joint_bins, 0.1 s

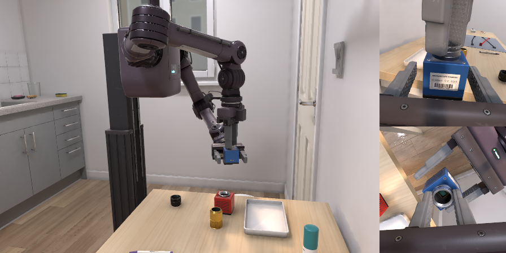R joints 107 63 -115 120 -78 1 164, 398 -271 935, 0 -1 -100, 31 95 -1, 29. L joints 24 6 -73 76 -3 14 -156, 403 -284 883, 26 -96 0, -96 -26 0, 74. Torso joints 744. Camera 507 -1215 1187, -25 95 -20, 97 25 -3

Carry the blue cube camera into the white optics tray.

129 131 128 126 127 128 116 0 127 132 128 132 128 128 128 208 128
